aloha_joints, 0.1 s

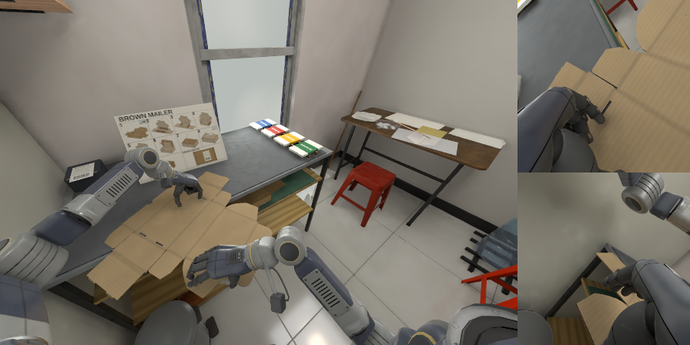R joints 37 19 -71 116 62 -71 -39, 307 91 849, 1 44 -90, 3 90 44, 94, tips 15 -9 124, 21 99 126, 4 101 126, -13 102 122, -28 101 104. L joints 37 78 -75 59 89 -73 -37, 613 209 849, -9 12 -99, -57 81 15, 42, tips 15 -8 124, 15 -86 125, 6 -44 74, -10 -40 66, -21 -39 60. Torso joints 479. Base. Camera 118 -9 1353, 78 -9 -62, -11 -99 0
[0.643, 1.364, -1.310, 1.022, 1.556, -1.276, -0.654, 0.43, 0.015, -0.008, 0.124, 0.015, -0.086, 0.125, 0.006, -0.044, 0.074, -0.010, -0.040, 0.066, -0.021, -0.039, 0.060, 0.643, 0.333, -1.235, 2.031, 1.082, -1.245, -0.679, 0.98, 0.015, -0.009, 0.124, 0.021, 0.099, 0.126, 0.004, 0.101, 0.126, -0.013, 0.102, 0.122, -0.028, 0.101, 0.104, 0.479, 0.000, 0.000, 0.000]

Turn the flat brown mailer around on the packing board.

[0.637, 1.364, -1.317, 1.014, 1.551, -1.280, -0.654, 0.43, 0.015, -0.008, 0.124, 0.015, -0.086, 0.126, 0.006, -0.044, 0.075, -0.010, -0.040, 0.067, -0.021, -0.040, 0.060, 0.795, 0.267, -1.232, 2.072, 1.054, -1.314, -0.703, 0.98, 0.014, -0.010, 0.124, 0.021, 0.101, 0.126, 0.004, 0.101, 0.126, -0.013, 0.102, 0.122, -0.028, 0.101, 0.104, 0.478, 0.000, 0.000, 0.000]
